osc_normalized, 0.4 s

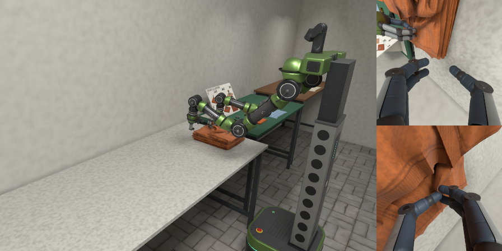R 695 30 892, 18 57 -80, 24 76 60, 0, tips 0 -3 140, 12 7 144, -12 7 144. L 698 238 962, 27 -63 -73, -5 75 -66, 39, tips 0 29 145, 12 -28 147, -12 -27 147. Base. Camera -377 1723 1670, 57 -74 -36, -79 -62 3

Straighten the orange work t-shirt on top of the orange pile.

[0.002, 0.004, -0.011, 0.000, 0.000, 0.000, 1.00, 0.000, 0.000, 0.000, 0.000, 0.000, 0.000, 0.000, 0.000, 0.000, 0.000, 0.000, 0.000, 0.000, 0.000, 0.000, 0.37, 0.000, 0.000, 0.000, 0.000, 0.000, 0.000, 0.000, 0.000, 0.000, 0.000, 0.000, 0.000]
